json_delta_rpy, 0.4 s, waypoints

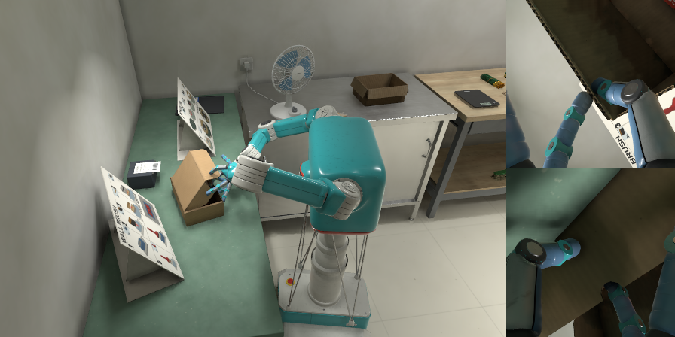R 524 -18 45, 69 39 -60, 54 28 80, 30, tips 0 -22 123, 92 0 112, 0 22 123, -96 0 108. L 502 67 194, 95 -19 -23, -26 -14 -96, 4, tips 0 11 124, 96 0 109, 0 -7 124, -96 0 109. Base. Camera 220 1138 1045, 9 -79 -60, -99 -10 -2

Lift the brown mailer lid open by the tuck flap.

{"right": {"position": {"x": 0.1, "y": 0.0, "z": 0.0}, "thumb": {"thumb_x": 0.0, "thumb_y": 0.3, "thumb_z": 0.0}, "index": {"index_x": 4.0, "index_y": 0.0, "index_z": -3.9}, "middle": {"middle_x": 0.0, "middle_y": -0.2, "middle_z": 0.3}, "ring": {"ring_x": 0.5, "ring_y": 0.0, "ring_z": -0.1}}, "left": {"position": {"x": 20.7, "y": 11.1, "z": 20.9}, "rotation": {"roll": -1.7, "pitch": 4.2, "yaw": 0.5}, "grip": 0.00, "thumb": {"thumb_x": 0.0, "thumb_y": -12.6, "thumb_z": -7.5}, "index": {"index_x": -5.1, "index_y": 0.0, "index_z": 4.1}, "middle": {"middle_x": 0.0, "middle_y": 16.9, "middle_z": -11.8}, "ring": {"ring_x": 5.0, "ring_y": 0.0, "ring_z": 4.0}}}
